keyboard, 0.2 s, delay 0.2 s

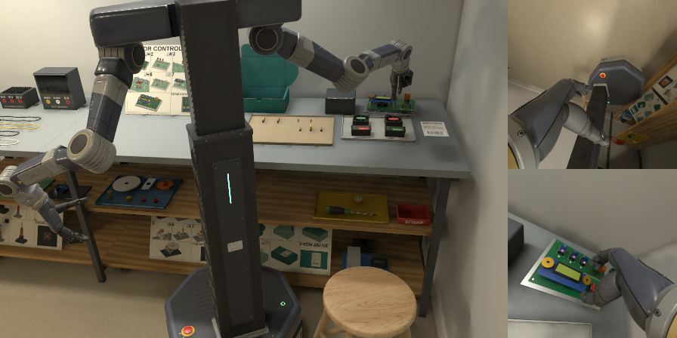R 527 669 1709, 1 100 1, 43 -1 90, 58, tips 15 13 125, 24 87 126, 6 85 126, -10 40 66, -21 39 59. L -576 797 1131, 77 38 52, 7 -85 52, 96, tips 15 12 123, 21 -106 124, 4 -106 125, -13 -107 122, -28 -104 102. Base. Camera 1545, -3 50 87, 100 6 0

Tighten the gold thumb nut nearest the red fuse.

R> d1 f2 q2 x26 index 0 -7 0 middle 0 -1 0
